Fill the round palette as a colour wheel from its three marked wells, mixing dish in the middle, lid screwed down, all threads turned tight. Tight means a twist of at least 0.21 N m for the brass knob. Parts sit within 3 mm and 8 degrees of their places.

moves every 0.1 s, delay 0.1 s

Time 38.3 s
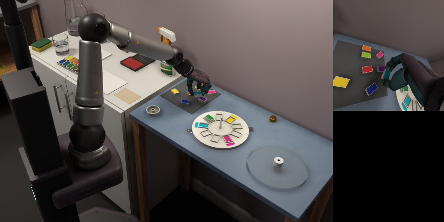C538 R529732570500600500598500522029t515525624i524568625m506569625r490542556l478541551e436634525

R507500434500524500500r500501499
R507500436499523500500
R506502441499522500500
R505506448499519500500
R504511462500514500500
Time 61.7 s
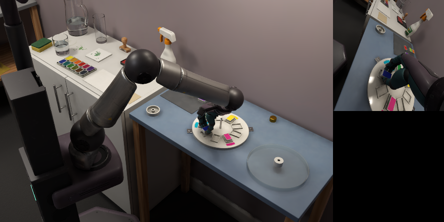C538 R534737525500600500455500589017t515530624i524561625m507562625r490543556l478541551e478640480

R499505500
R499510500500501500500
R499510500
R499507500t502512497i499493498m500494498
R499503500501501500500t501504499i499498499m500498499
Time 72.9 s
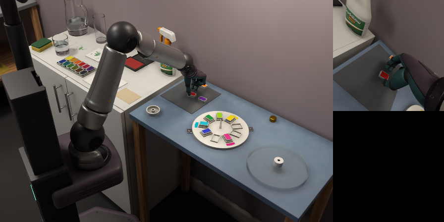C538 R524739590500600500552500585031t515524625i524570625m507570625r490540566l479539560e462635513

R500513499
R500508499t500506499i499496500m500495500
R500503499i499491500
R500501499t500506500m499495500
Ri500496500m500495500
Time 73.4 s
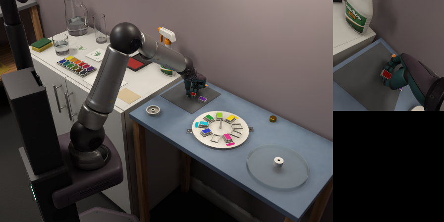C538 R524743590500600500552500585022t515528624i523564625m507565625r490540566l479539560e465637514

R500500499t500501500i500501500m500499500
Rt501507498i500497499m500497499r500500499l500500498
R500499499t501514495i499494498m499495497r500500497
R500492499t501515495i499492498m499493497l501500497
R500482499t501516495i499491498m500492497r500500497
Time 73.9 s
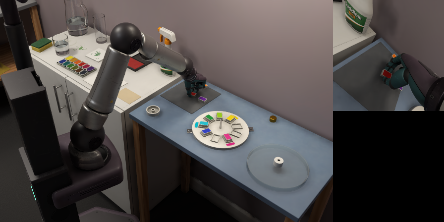C538 R524743590500600500552500585018t515531624i523563625m506563625r490540563l479539558e464637514

R500465499t501515496r500500497l501501497
R501454496
R506451488m499492497r500500497l500500498
R512457476500501500500t502516495r500501497l500500498
R521471463e492493482
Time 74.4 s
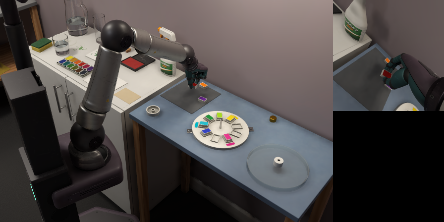C538 R526726587500600500552500585017t515531624i524562625m506563625r490540559l479540554e457632509

R527485452r500501498l500501498
R532494444
R534498440
R535499438r500501499l500501499
R535499438500501500500
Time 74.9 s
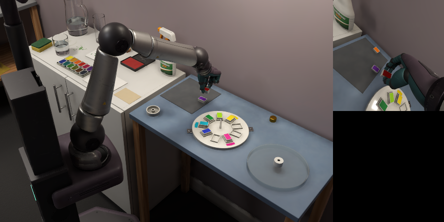C538 R539723565500600500553500585017t515531624i524563625m506563625r490541557l478541552e459631501

R536500438
R536500438r499501499
R535500438
R534500438
R533502442
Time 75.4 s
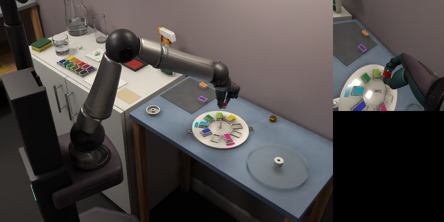C538 R554723539500600500553500584017t515531624i524562625m506563625r489542556l478542551e465633493

R529509448500501500500
R522522461
R514535474
R507537486
R502531494
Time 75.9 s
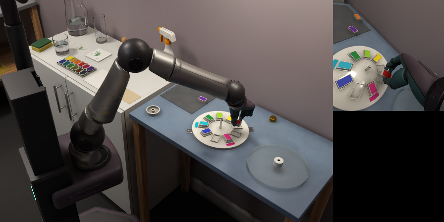C538 R563732524500600501554500584017t515531624i524562625m506563625r489542556l478542551e475638488

R500519498
hold
hold
hold
hold
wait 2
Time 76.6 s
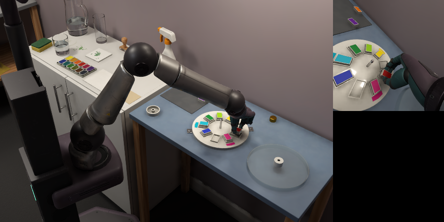C538 R563737524500600500554500584017t515531624i524562625m506563625r489542556l478542551e477639487

R499499500i498491497m500493498
hold
hold
R499505501500501500500
R498509501
R498510501500501500500
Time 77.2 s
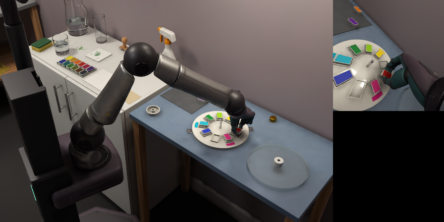C538 R563738524500600500555500584017t515531624i523562625m507563625r489542556l478542551e478639487

R499506500t502512497i499493498m500495498
R499503499t501504499i500498499m500498499
R499501499t500499500i500501500m500501500
R499493499t500497500i500503500m500504500
R499483500500501500500t500496500i500505500m500505501
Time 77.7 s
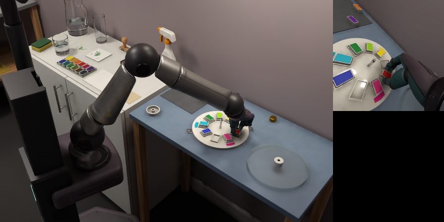C538 R563740524500600500555500583020t515528624i523564625m507563625r489542556l478542551e478640487

R498467504500502500500
R496457510500503500500t500497500i500504500m500504500r500499502l500499502
R492461524500504500500r500499504l501498503
R487472539500504500500r501497505l501497504e480490521
R483485554500504500500r500499506l501499504
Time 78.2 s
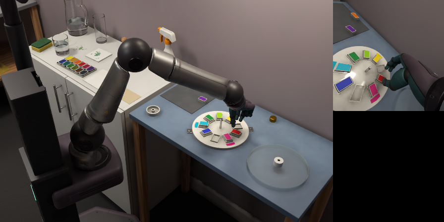C538 R561727529500600500558500581030t515524624i523569625m507570625r490541559l478540554e470635491

R480493563500505500500l500500503
R479498568500505500500r500501503l500500503
R478499570500506500500r500500502
R478499570500506500500r500500502
R478499570500505499500l501500501
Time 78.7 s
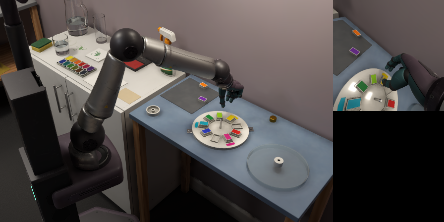C538 R554725555500600500564500577031t515524624i523569625m507570625r490540565l478539559e465634503

R478499570500505499500
R478499570500505500500
R478499570500506500500
R478499570501506500500
R478501566501505499500
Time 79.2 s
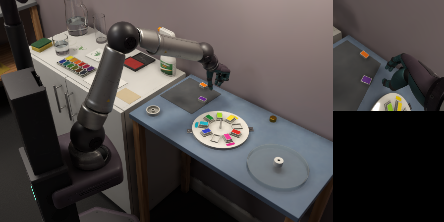C538 R545725585500600500570501572031t515524624i523569625m507570625r490540566l479539559e461637519

R480506560501505499500
R485520547500505500500
R490533532500504500500
R494536517500503500500
R497531507
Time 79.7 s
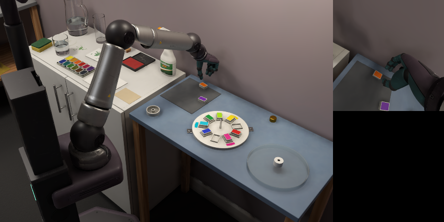C538 R538732606500600500574500567031t515524624i523569625m507570625r490540566l479539559e459644534

R499520501
R499510499501501500500
R500503499
Rm499501500
hold
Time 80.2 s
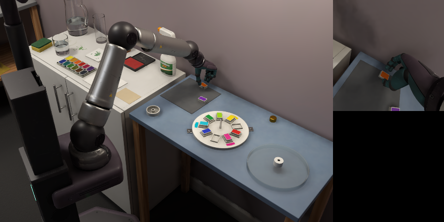C538 R538739608500600500576500565031t515524624i523569625m506570625r490540566l479539559e460646536

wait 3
R500499498
hold
hold
Rm501501500
hold
R500499499
hold
R500502499
R501508499
R501512499m500500501
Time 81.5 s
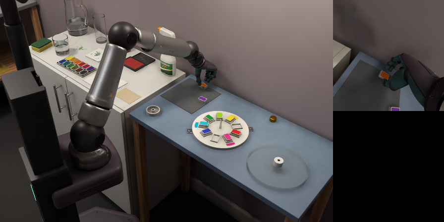C538 R538740607500600501576500565031t515524624i523569625m507570625r490540566l479539559e460646536

R501510499
R500505499t500505500i500496500m500495500
R500502499m500494499
R499501499i500496500m500494499
Rt500504500i500495500m500495500
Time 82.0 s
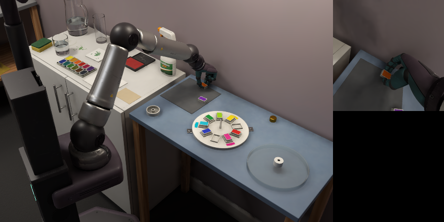C538 R538743607500600500576500565022t515528624i523566625m507564625r490540566l479539559e461647537

Rt500504500m500499500
R500500498t500502499i500500499m500499499
R500496498t501509498i500497499m499496498r500500498l500500499
R500489498t501515495i499494498m499492497r500500497l500500497e495498501
R501479495500497500500t501515495i499493498l501500497
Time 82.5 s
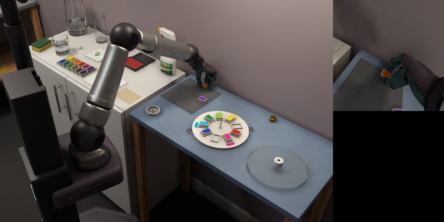C538 R539742607500600500576500565018t515531624i524564625m506563625r490540564l479539558e461647537

R503470488500492500500t501516495i499492498m500491497r500500497
R509470476500488500500r500500497l501501498
R514478462500484500500l500500498
R518488452500481500500r500500497l500500498
R520495444500479500500l500500498
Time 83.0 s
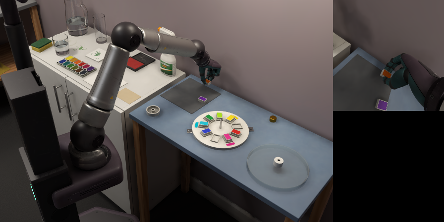C538 R542733597500600500563500577017t515531624i524563625m507563625r490540560l479539554e466641523

R522497439501478500500
R523498437501477500500r500501498l500501498
R524498436501476500500
R524499436500476500500
R524499436500477500500r500501498l500501499
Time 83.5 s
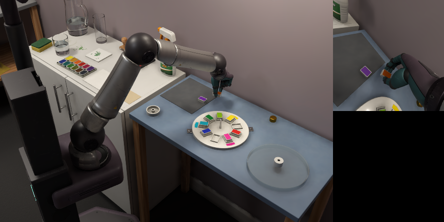C538 R552732571500600500535500594017t515531624i524563625m507563625r490541558l478540552e479641502

R523499436500477500500
R523499437500477500500
R522499438500478500500r499502499l500501500
R521501443500479500500e522519477
R518505448500481500500e522520482
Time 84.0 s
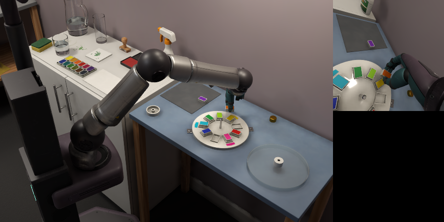C538 R561732546500600500503500600017t515531624i524563625m507563625r490543556l478542551e488647488

R514510460500485500500
R509514473500489500500
R504514486
R501509494
R500503498500499500500
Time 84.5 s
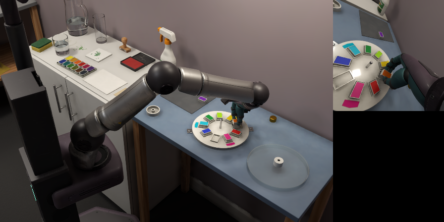C538 R566737535500600500488500599017t515531624i524563625m507563625r489543556l478542551e494653484

hold
hold
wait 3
R498500501
hold
hold
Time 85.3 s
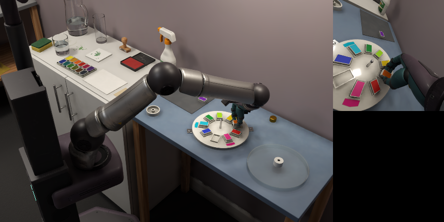C538 R565737535500600500488500599017t515531624i524563625m507563625r489543556l478542551e494654484

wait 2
R499501499500499500500
R499504499500498500500
R500506499500497500500
R500507500
R499506500
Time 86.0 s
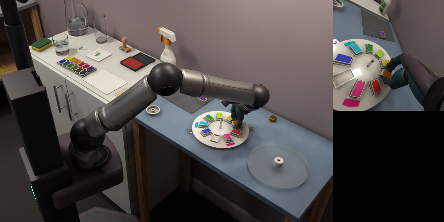C538 R566739535500600500486500599017t515531624i524563625m507563625r489543556l478542551e495655484

Rt501511497i499494498m499493497
R499503500t500504499i500498499m500498499
R499500500t500499500i500501500m500501500
R499493500t500497500i500504500m500504500
R498485501500501500500t500500499i500502501m500502501
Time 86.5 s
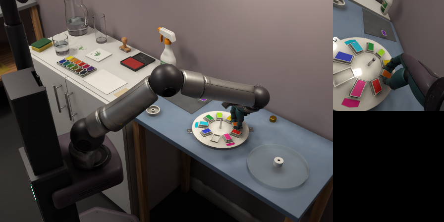C538 R565740535500600500485500599020t515529624i524564625m507563625r489543556l478542551e495655484

R494478508500506500500t500498500i500503500m500503500
R487476518500511500500t500496500i500503500m500505500r500498504l501498502
R479482530500517500500i500503500r500499503l500499503
R472490540500521500500r500498507l501498505
R468496546500523500500i500501500r500500504l500499503
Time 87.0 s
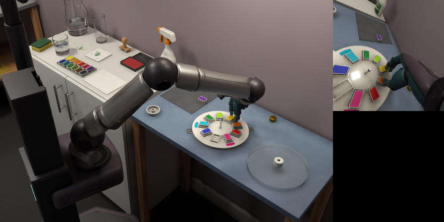C538 R561733542500600500498500600030t515525624i524569625m507570625r490542559l478541553e487647487

R466498549500524500500r500500504
R465499550500525500500r500500502l500500502
R464499550500525499500r500500502
R464499550500525499500r500500502
R465500549500525499500l501500502
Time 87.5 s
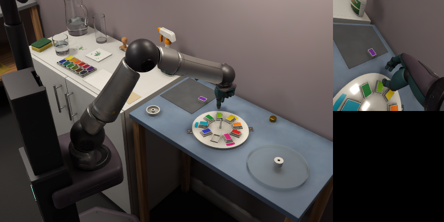C538 R547732562500600500533500594031t515524624i524569625m507570625r490541564l478540558e474637497

R468504547501524500500r500499501
R471510541501522500500
R479515529501517500500r500499501l500499501
R487517517500511499500
R495513507500506499500
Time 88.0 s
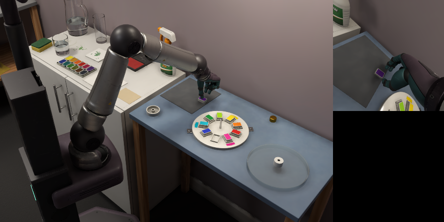C538 R536736580500600500560500580031t515524624i524569625m507570625r490540566l478539560e464635510

hold
hold
hold
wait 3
R500499498
hold
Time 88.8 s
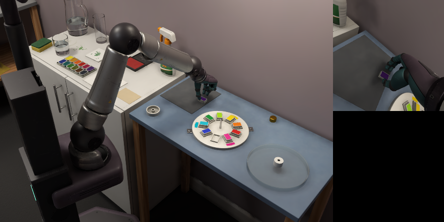C538 R535739581500600500563500578031t515524624i524569625m507570625r490540566l478539560e464636512

hold
hold
R500506499
R500512499
R500513499
R500509499t500504500i500495500m500495500
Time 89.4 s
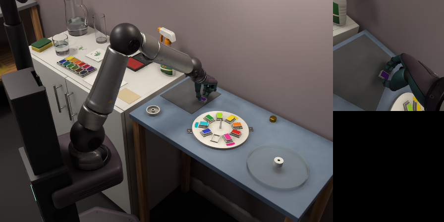C538 R535741581500600500563500578031t515524624i524569625m507570625r490540566l478539560e466637512

hold
Ri500495500m500495500
R499500499t500503500i500495500m500495500
Rm500496500
Rt500500501i500499500
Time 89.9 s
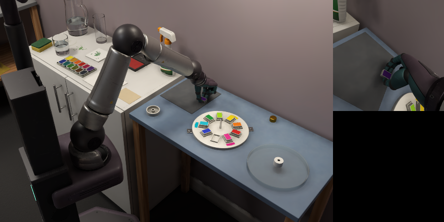C538 R535743581501600500563500578020t515528624i524563626m507564625r490540566l478539560e466637512

R500499499t500505499i499497499m500498499r500500499l501501499
R500492499t501512497i499495498m499496498r500500497l501500497
R500483499500502500500t502517495i499492498m499494497l501501497
R500468499500507500500i499493498r500500497
R499457497500514500500t501516495i499491497m500492497r500500497l501501497
R501453488500520500500i499490497
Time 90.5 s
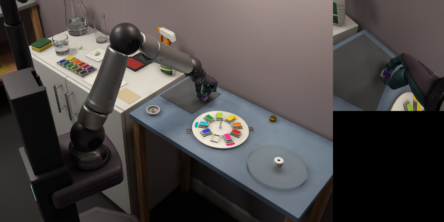C538 R535737581500600500566500575017t515530624i524562625m506562625r490540563l479540557e460634513

R502455477500523500500r500500497l500500498
R504468463500524500500r500501497l500500498
R505482452500525500500
R506493446500525500500r500501497l500501498
R507498443500525500500
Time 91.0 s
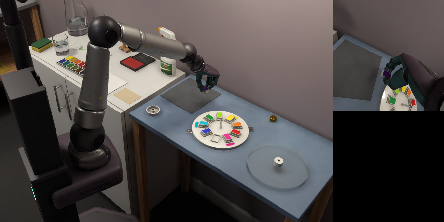C538 R537723568500600500587500549017t515530624i524561625m506562625r490541559l479540553e445630512

R507499443500524500500
R507499442500524500500t502517495r500501499l500501499
R506499443500524500500e486499501
R506500442500525500500
R506500443500525500500r500501499
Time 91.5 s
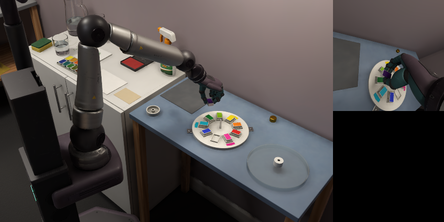C538 R540723545500600501599500516017t515530624i524561625m506562625r490542557l478542551e439628511

R507500443499525500500
R506504444499524500500
R506511448499524500500
R504524460500524500500
R503535474500522500500
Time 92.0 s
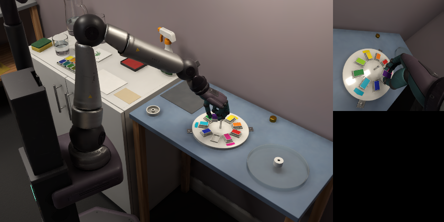C538 R542725522500600500598500481017t515530624i524561625m506562625r490543556l478542551e439630516

R501536487500517500500
R500529494499512500500
R499518497
hold
hold
